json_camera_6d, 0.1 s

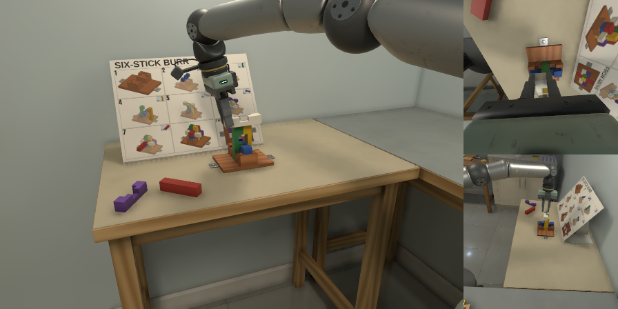R -12 -86 795, 22 88 41, -31 -34 89, 23. Camera 335, -3 -93 -37
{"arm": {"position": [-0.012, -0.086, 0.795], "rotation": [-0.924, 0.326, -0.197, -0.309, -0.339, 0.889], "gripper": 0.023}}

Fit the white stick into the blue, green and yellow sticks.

{"arm": {"position": [-0.012, -0.080, 0.797], "rotation": [-0.923, 0.330, -0.197, -0.310, -0.338, 0.889], "gripper": 0.013}}
